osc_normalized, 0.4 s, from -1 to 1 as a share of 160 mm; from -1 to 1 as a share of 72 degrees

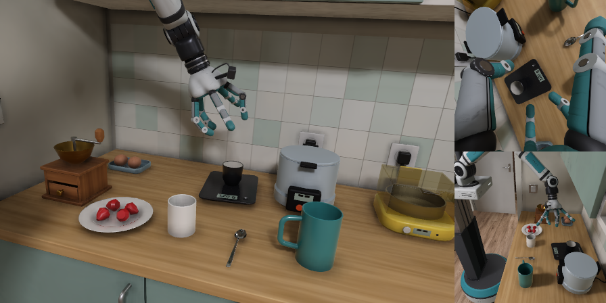R 703 -239 1145, 16 -43 -89, -12 88 -45, 82, tips 0 -56 147, 111 -36 131, 26 36 145, -27 37 146, -111 -36 131. Camera -78 -456 1324, 92 24 -30, 27 -96 6

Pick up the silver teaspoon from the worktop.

[-0.221, -0.103, -0.029, 0.116, -0.138, -0.374, 0.37, 0.000, 0.087, -0.031, 0.000, 0.000, 0.000, -0.050, -0.067, -0.058, 0.049, -0.063, -0.071, 0.000, 0.000, 0.000]
